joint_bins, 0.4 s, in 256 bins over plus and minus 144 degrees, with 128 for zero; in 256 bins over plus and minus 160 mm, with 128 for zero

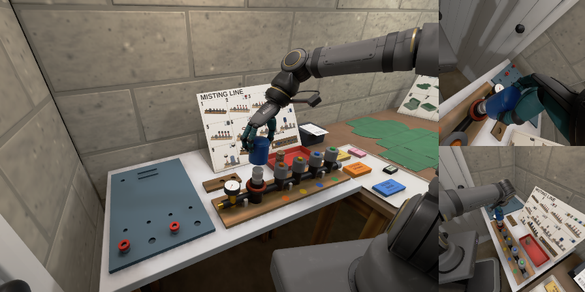R joints -122 -34 -91 104 2 69 -82, 370 171 1016, 1 0 -100, -35 94 0, 46, tips 12 11 104, 20 70 105, 5 69 105. Torso joints 505. Camera -81 320 1283, 86 -8 -50, -11 -99 -3

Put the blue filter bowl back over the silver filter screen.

127 127 128 128 127 129 126 99 128 128 128 128 128 128 128 128 128 128
